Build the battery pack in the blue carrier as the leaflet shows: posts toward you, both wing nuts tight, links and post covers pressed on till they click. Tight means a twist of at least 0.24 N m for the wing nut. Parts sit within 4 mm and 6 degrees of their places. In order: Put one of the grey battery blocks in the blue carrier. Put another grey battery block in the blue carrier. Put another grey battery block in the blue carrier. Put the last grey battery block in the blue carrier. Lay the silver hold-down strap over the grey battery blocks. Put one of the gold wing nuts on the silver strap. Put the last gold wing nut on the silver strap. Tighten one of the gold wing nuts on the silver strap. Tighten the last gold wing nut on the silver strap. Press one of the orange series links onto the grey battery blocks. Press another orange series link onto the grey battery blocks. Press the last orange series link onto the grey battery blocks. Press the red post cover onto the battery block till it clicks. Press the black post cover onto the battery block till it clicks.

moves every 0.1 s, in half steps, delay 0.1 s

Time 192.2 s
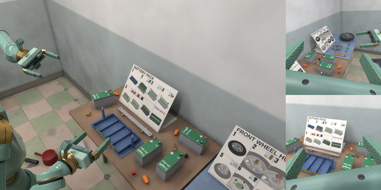C539 R464656380548510587586476455110e384698313 L403622449591507458458529414110e299615520

hold
B501497501
B504489503
B509479507
B513469510
B516459513
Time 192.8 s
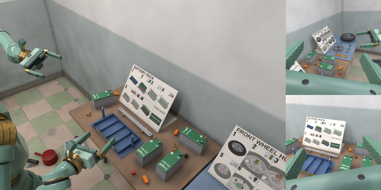C539 R470656379547509588587476457110e390698312 L408621448591507460460529413110e303615518

B519451515
B522446517
B524442519
R501500501 L501500501 B525439520
B525438519
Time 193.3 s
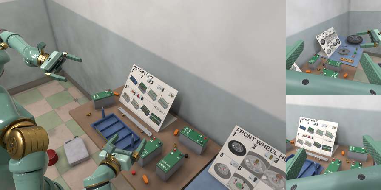C539 R500656378541510591589476462110e422698306 L434622443594507466465529411110e323615507

B524440519
B523445518
B521450516
B517457513
B513467510
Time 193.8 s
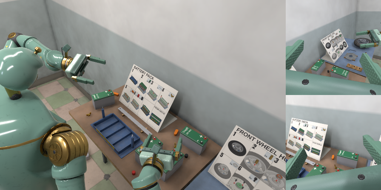C539 R532657380535510593592476468110e460698302 L462622440596507472471529409110e347615496

B509476507
B505487504
hold
hold
hold
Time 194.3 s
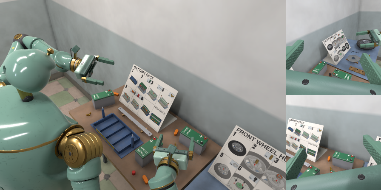C539 R540657380533510594592476470110e473698301 L469622439596507474473529408110e355615493

hold
hold
hold
hold
hold
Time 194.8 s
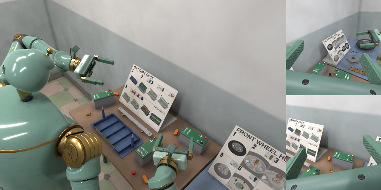C539 R540656380533510594592476470110e473698301 L469622439596507474473529408110e355615493

R498500507501498501500
R495502515503496506500
R491502528503492509500e517508514
R485502539505488511500e524512525
R482502551507484516500e531514529
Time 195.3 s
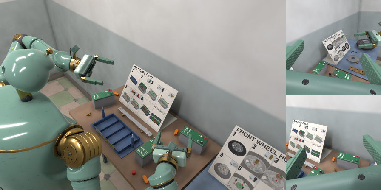C539 R539657385528509595595481474110e474699303 L469622439596507474473529408110e355615493

R478502560505480517500e538514533
R470500570505478520500e542512540
R462498578502474523500e546510545
R452498582500472523500e551508551
R445496587498470524500e554506556
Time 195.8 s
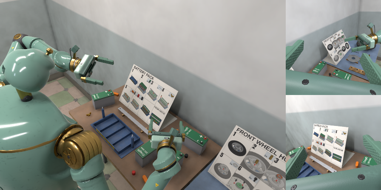C539 R531657404507508599600500493110e485702313 L469621439596507474473529408110e355615493

R436492589495468524500e558500561
R429490588490466521500e562492565
R419492583485466520500e564486566
R415496576478468518500e564478566
R412500570473470515500e564470566
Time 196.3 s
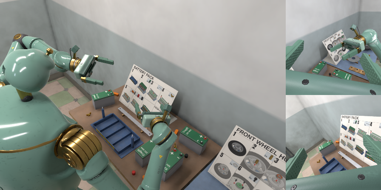C539 R510656430472518594594524524110e504700333 L469622439596507474473529408110e355615493

R415504562469474511500e562460565
R418512551465478506500
R426520541462484503500
R437530530458490499500e553442552
R450536520456496495500e550434543
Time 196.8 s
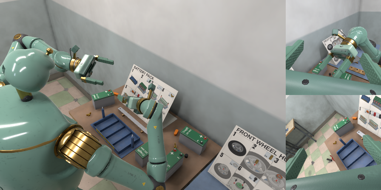C539 R491660443456542579588538529110e517691347 L469622439596507474473529408110e355615493

R467542512455504493500e546428536
R482546504455512491500e539426529
R499548496456518486500e535426522
R516548490458524485500e529426516
R529546486461530485500e525430509
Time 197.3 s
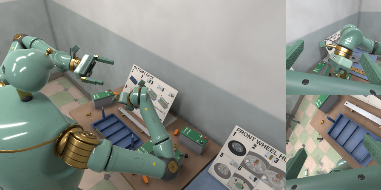C539 R486672445467574559592538503110e529672356 L469622439596507474473529408110e355615493

R540540481465534484500e521434502
R550536477469536482500e517436498
R556530474473536484500e513440493
R557526470476538484500e510446490
R557520467480538485500e506452489
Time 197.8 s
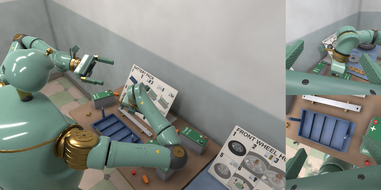C539 R499683439495591541590521463110e534655356 L469622439596507474473529408110e355615493

R556516469483536486500e504456487
R552512470486534488500e502462490
R547508471487530490500e503468486
R543506473490528490500e502474487
R536504477495524491500e499480490
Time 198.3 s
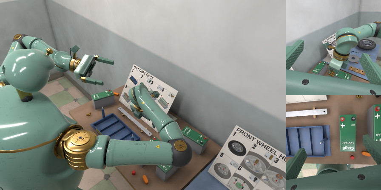C539 R513686431516595526575506434110e535644353 L469622439596507474473529408110e355615493

R527504479494518494500e500486489
R519502485496514496500e500488494
R513500490497508497500e500494497
R506500494499504499500e500496497
hold
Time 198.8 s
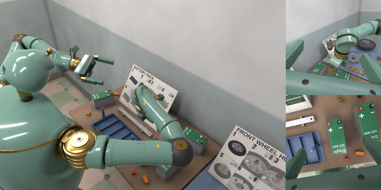C539 R519687427523595520565500424110e535640350 L469622439596507474473529408110e355615493

hold
hold
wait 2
L500496500499502499500
L504488501497504497500
L507482504494506494500e501504501
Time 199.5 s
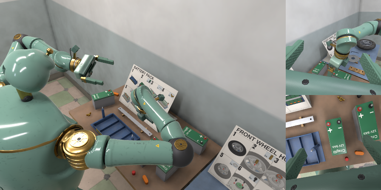C539 R519687426523595520565500424110e535640350 L469621439596506473472529408110e355615493

L508478506495508491500e500506503
L508478506493510490500e501512504
L510476510492514491500e504516504
L510480516494516494500e504516504
L509488521496516499500e501522507
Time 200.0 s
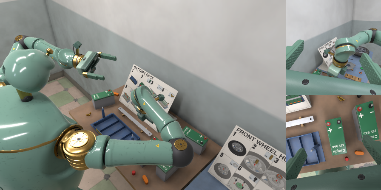C539 R519687426523595520565500424110e535640350 L472616441593498465466526409110e356617493

L508500526499516501500e503524509
L508514534500514506500e503520506
L509530547503512514500e501522507
Re500500500 L509550558507508524500e504530507
Re500500500 L507570574509502533500e503530506
